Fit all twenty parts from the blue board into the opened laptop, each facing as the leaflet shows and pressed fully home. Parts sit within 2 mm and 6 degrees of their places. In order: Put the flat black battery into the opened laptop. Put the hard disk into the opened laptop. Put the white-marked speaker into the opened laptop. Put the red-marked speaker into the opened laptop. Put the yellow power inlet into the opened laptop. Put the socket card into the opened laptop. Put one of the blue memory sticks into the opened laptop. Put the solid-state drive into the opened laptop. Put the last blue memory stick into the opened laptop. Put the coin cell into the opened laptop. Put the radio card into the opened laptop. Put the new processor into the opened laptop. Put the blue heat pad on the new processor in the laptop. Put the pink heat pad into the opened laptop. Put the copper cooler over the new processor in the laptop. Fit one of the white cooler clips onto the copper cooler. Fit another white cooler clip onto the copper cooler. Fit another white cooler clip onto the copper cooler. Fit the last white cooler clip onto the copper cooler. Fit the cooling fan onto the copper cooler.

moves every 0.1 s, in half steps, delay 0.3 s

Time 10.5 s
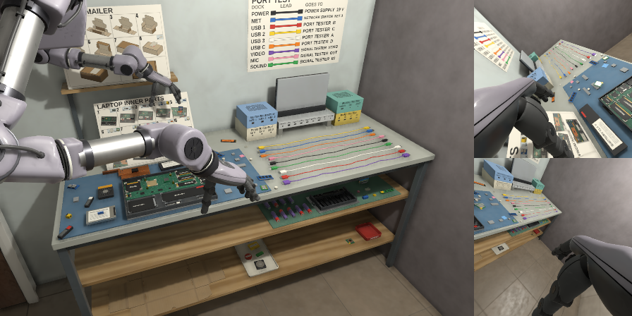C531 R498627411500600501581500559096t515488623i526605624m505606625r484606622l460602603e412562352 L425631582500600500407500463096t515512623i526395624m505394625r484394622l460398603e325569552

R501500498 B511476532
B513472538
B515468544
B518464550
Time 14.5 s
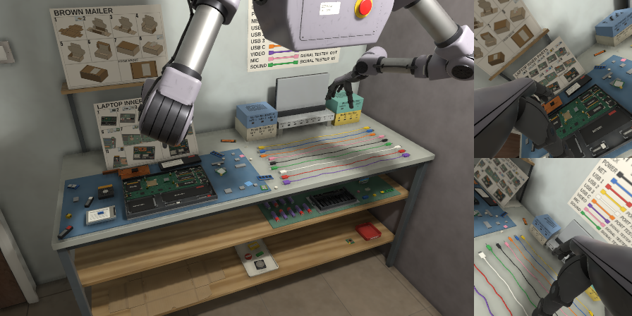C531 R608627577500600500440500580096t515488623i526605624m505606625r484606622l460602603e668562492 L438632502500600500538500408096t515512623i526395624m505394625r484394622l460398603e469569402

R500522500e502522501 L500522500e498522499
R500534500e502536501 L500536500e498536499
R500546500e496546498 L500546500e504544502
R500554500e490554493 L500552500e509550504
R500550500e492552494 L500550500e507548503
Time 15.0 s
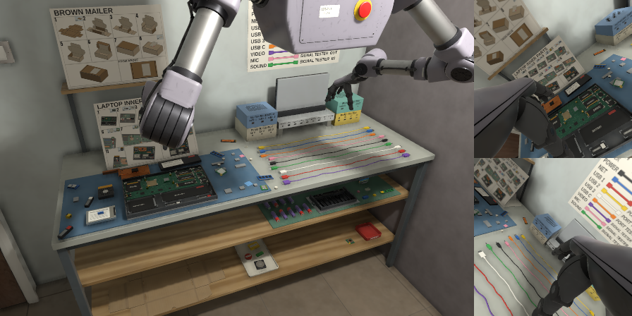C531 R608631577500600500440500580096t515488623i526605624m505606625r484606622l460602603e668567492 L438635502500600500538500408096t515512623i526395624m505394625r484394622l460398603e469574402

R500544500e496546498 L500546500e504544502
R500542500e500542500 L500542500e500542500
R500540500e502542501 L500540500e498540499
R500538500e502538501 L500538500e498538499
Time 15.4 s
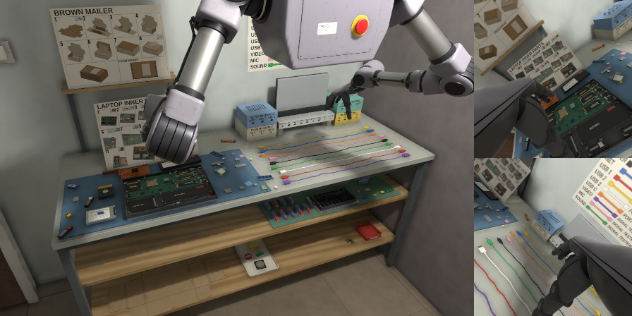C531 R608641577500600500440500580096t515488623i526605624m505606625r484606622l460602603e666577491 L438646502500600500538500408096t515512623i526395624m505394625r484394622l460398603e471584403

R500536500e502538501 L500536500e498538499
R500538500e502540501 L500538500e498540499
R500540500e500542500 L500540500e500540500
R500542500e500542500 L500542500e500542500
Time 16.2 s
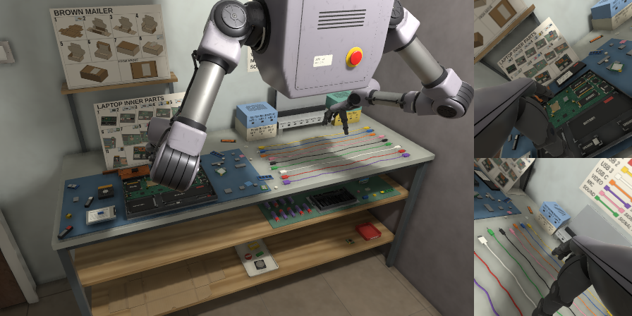C531 R608659577500600500440500580096t515488623i526605624m505606625r484606622l460602603e667594491 L438663502500600500538500408096t515512623i526395624m505394625r484394622l460398603e470601403

hold
hold
hold
L500506515t500498501i500502501m500503500r500503500l500502501
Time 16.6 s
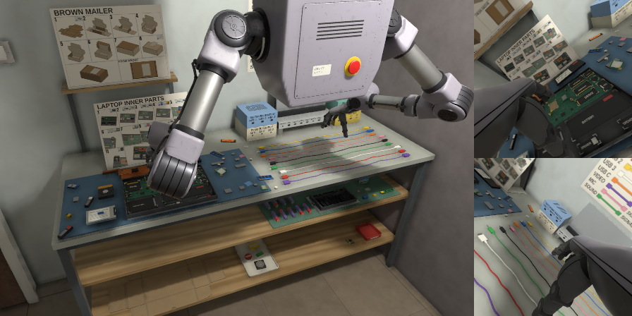C531 R608660577500600500440500580096t515488623i526605624m505606625r484606622l460602603e668595492 L438665502500600500538500408096t515512623i526395624m505394625r484394622l460398603e469602402

L500514537t500494501i499506501m500506500r501506500l501504502
R501500503 L498522565500498500500t500491501i499509501m500509500r501509500l501507503
L496528590t500490501i499510500m500510500r501510500l501507503
L497532603500498500500t500489500i499510500m500511500r501511500
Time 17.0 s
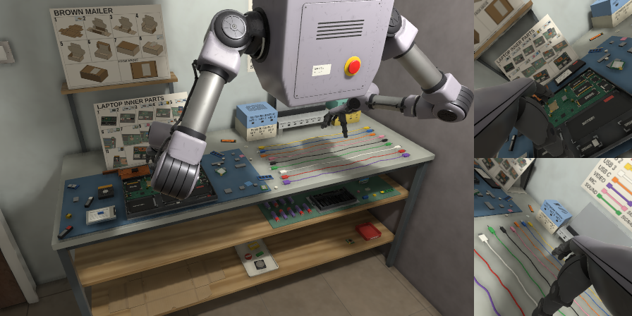C531 R608660577500600500440500580096t515488623i526605624m505606625r484606622l460602603e668595492 L438666505500600500538500408096t515510624i526397625m505397625r484397622l461400604e472607406

L498534606500498500500t500498500i500499500m500501500r501506500l501504502
L498534606t500491500i500503500m500502500r500505500l501505502
L498534606499498502500t500499500i500501500m500502500r500501500l501506502
L499534610t500496500m500505500r500503500
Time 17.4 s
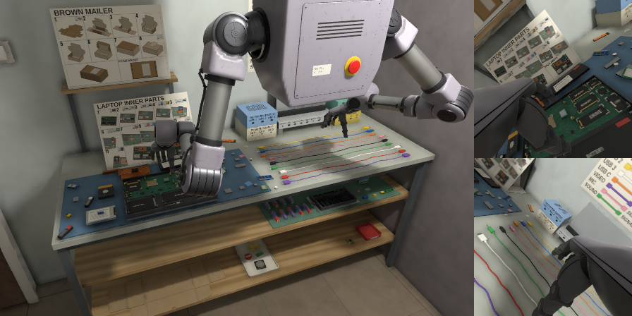C531 R608660577500600500440500580096t515488623i526605624m505606625r484606622l460602603e668595492 L437673526501600500540500408075t515498625i525408626m505408625r485409622l462407607e484623432

L499534608502496501500i500504500m500505500
L497536608t500490500i500505500m500502500
L497536603t499500500i500500499m500501500
L496534590499498502500t500501500i500501500m500501500
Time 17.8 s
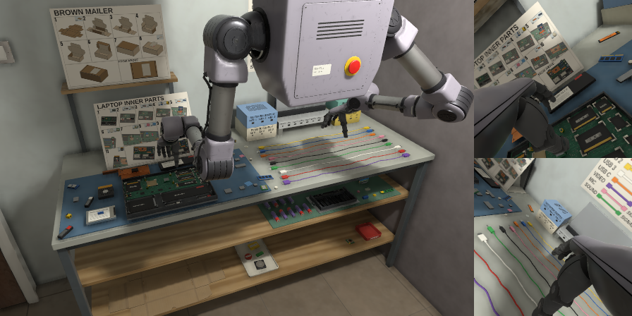C531 R608660577500600500440500580096t515488623i526605624m505606625r484606622l460602603e668595492 L437680550501600500541500409070t515495625i524410626m505411625r486412622l463413609e489627459

L498534571
L499528539502498501500
L498520514
L497512501
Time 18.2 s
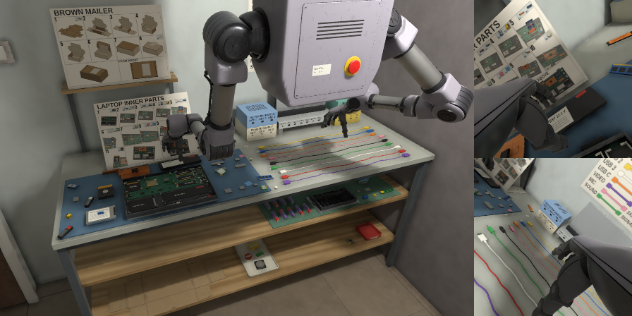C531 R608660577500600500440500580096t515488623i526605624m505606625r484606622l460602603e668595492 L437688569500600499542499409066t515493625i524412625m505412625r486412622l463413609e488623480

hold
hold
hold
hold
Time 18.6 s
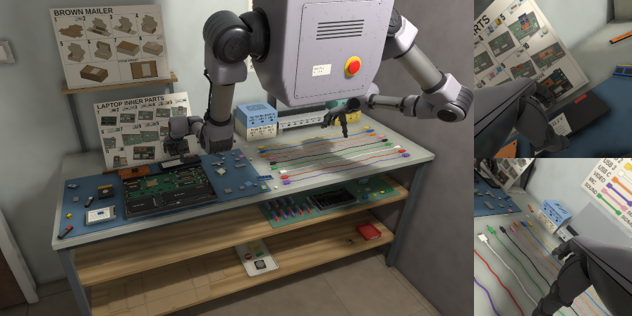C531 R608660577500600500440500580096t515488623i526605624m505606625r484606622l460602603e668595492 L437690572500600500543500410066t515494625i524413626m505413625r486412622l463413609e487622483

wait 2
L501512498
L501524498
L501528498
L500526500
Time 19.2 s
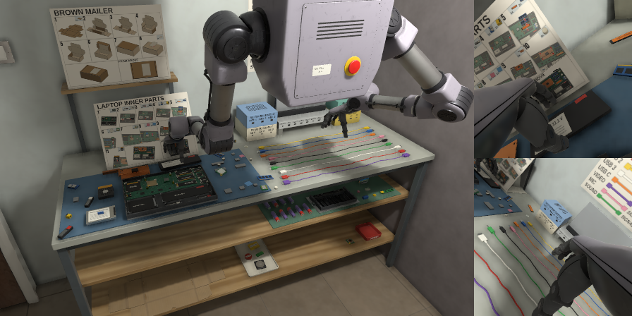C531 R608660577500600500440500580096t515488623i526605624m505606625r484606622l460602603e668595492 L437691571500600500543500410066t515494625i524413626m505413625r486412622l463413609e487622483

L500522500
L500516500
L500512500
L500510500
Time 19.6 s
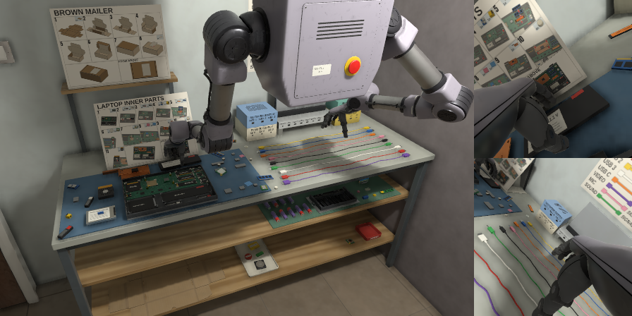C531 R608660577500600500440500580096t515488623i526605624m505606625r484606622l460602603e668595492 L437697571500600500543500410066t515494625i524413626m505413625r486412622l463413609e486621485

hold
hold
L502506496
Lt500499500m500498501
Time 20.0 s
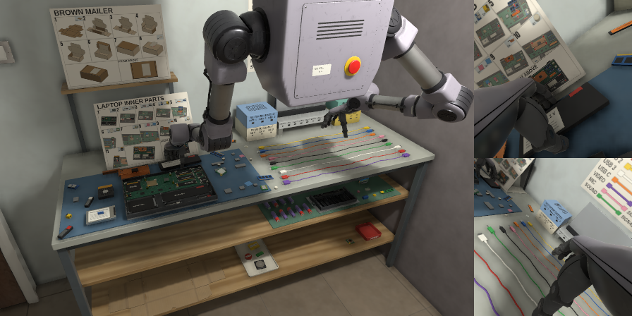C531 R608660577500600500440500580096t515488623i526605624m505606625r484606622l460602603e668595492 L437698571500600501543500410067t515495625i524413626m505414625r486412622l463413609e486621485

hold
L502504496t500498500
L500502496m500497501
L500500496
L499498497
Lt500501500m500498500
hold
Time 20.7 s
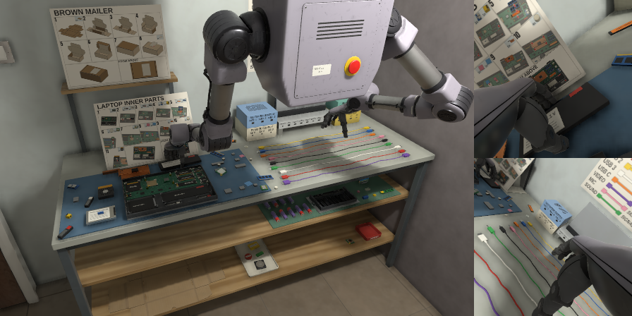C531 R608660577500600500440500580096t515488623i526605624m505606625r484606622l460602603e668595492 L437698571500600501543501410066t515493625i524413626m505413626r486412622l463413609e486621485

Lt500499500i500501500m500501500r500502500l500502500
Lt500496500i500504500m500505500r500505500l501505500
Ll501505500
Lt500496500i500504500m500505500r500505500l501505500
Lt500496500i500504500m500505500r500505500l501505500
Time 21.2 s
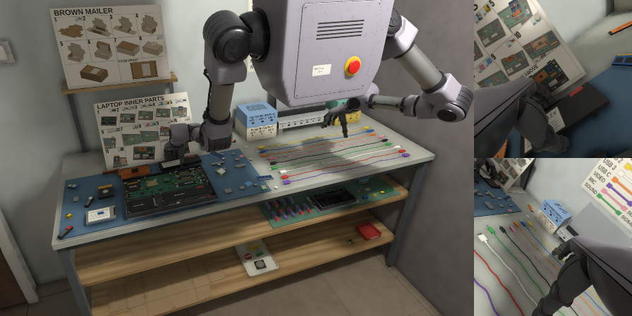C531 R608660577500600500440500580096t515488623i526605624m505606625r484606622l460602603e668595492 L436698571500600500543500410066t515493625i524413626m505411626r486413622l464414609e486621485

Lt500496500i500505500m500506500r500505500l501505500
Lt500496500i500505500m500506500r500505500l501505500
Lt500501500i500505500m500506500r500501500l501505500
Lt500496499i500502499m500502499l501503500
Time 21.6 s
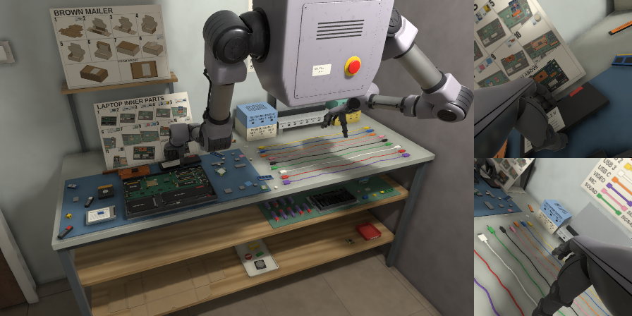C531 R608660577500600500440500580096t515488623i526605624m505606625r484606622l460602603e668595492 L436698571500600500543500410055t515488625i524419626m505418626r486420622l465421609e486621485

Lt501484498i500507499m500503499r500502500
Lt502472495i499511498m500505498r500503499
Lt502470494i499514498m500508498r500504499
L500500500t502470494i499516498m500510498
Li499516497l500502500
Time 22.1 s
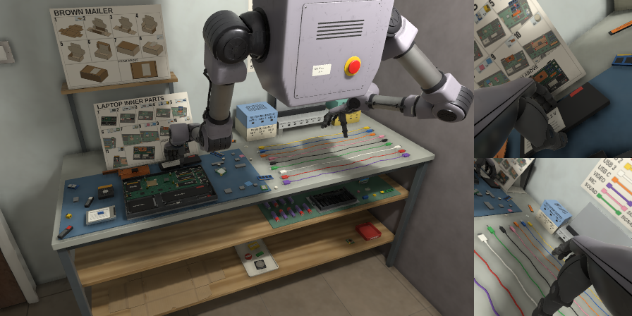C531 R608660577500600500440500580096t515488623i526605624m505606625r484606622l460602603e668595492 L436698571500600500543500410050t515486624i523422625m505421626r486421622l466426609e486621485

L500494500t502471493
L500486500
L501468503
L500452504
L499450502
